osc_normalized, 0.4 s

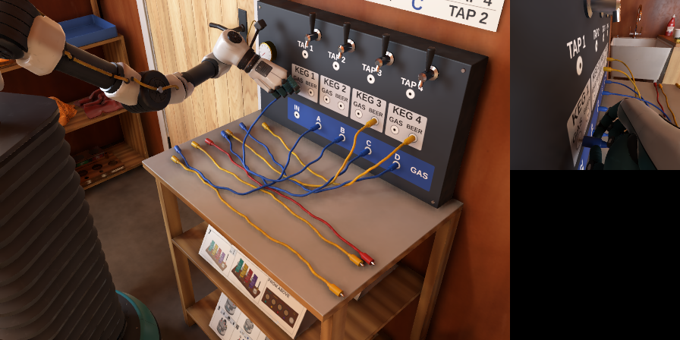R 523 -617 151, 40 -47 -79, -65 -75 12, 1, tips 15 35 106, 18 58 109, 7 45 63, -10 43 56, -22 42 51. Base. Camera -680 -861 754, 78 24 -58, 27 -96 -4

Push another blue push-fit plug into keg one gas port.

[0.018, -0.006, 0.003, -0.009, 0.001, -0.045, 1.00, 0.000, 0.000, 0.000, 0.006, -0.003, -0.004, 0.000, 0.000, 0.000, 0.000, 0.000, 0.000, 0.000, 0.000, 0.000, 0.000, 0.000, 0.000]
